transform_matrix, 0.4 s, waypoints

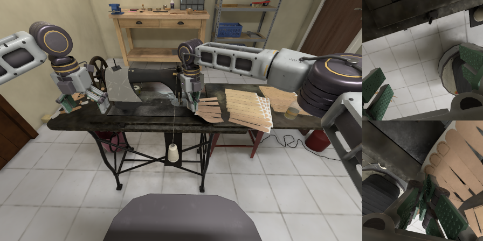R 651 -36 840, -8 -8 -99, 41 -91 4, 3. L 526 348 912, 0 0 -100, 0 -100 0, 112. Camera 109 5 1255, 73 2 -68, 2 -100 0
right matrix: 0.910 0.408 -0.078 0.651 0.402 -0.912 -0.079 -0.036 -0.104 0.041 -0.994 0.840; gripper: 0.003
left matrix: 1.000 0.002 -0.003 0.526 0.002 -1.000 -0.001 0.348 -0.003 0.001 -1.000 0.912; gripper: 0.112

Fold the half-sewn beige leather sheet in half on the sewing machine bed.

right matrix: 0.926 0.378 0.010 0.671 0.377 -0.926 0.018 -0.043 0.016 -0.013 -1.000 0.828; gripper: 0.005
left matrix: 1.000 0.002 -0.002 0.526 0.002 -1.000 0.000 0.347 -0.002 0.000 -1.000 0.912
